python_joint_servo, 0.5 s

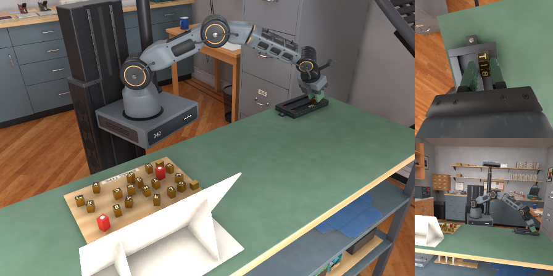R joints -36 57 57 26 45 127, 572 449 907, 14 48 -87, 96 -28 0, 26. Torso joints 469. Base. Camera 975 -764 1442, -53 67 -51, 79 61 -2
arm.servo_j([-0.635, 0.996, 0.992, 0.448, 0.778, 2.225])
arm.gripper.move(0.026)
torso.move(0.469)
base.move(0.000, 0.000, 0.000)

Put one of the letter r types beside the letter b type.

arm.servo_j([-0.566, 0.751, 1.288, 0.486, 0.747, 2.149])
arm.gripper.move(0.025)
